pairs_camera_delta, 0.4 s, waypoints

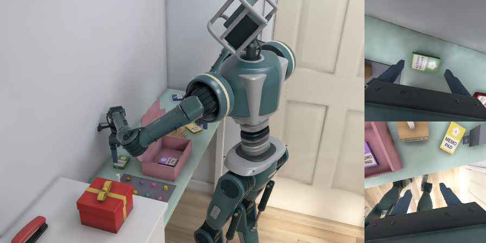R 121 4 2062, 0 85 53, 33 -50 80, 71. L -282 144 1981, 0 86 52, 27 -50 82, 102. Base. Camera 1222, 0 -85 -53

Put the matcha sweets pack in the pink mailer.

R: position x=+0 y=+0 z=+0 | L: position x=+2 y=+38 z=+23 rotation rx=+0.1 ry=+0.0 rz=+0.1 | base forward=+0 left=+0 turn_left=+0.0
